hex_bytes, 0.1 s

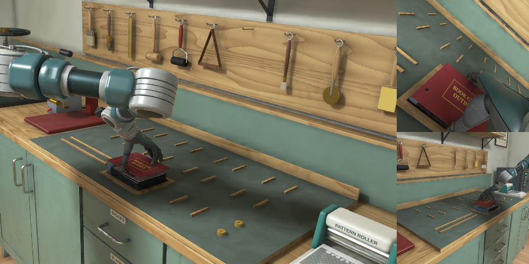R -165 539 1275, -4 100 2, 63 1 77, 96, tips 17 -11 123, 24 127 113, 4 122 122, -15 127 112, -27 76 109. Base. Camera 612, 2 31 95, 100 -6 0

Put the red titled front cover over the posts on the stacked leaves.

80580081D800800800000800800800800800800800800800800800800800800800800800800
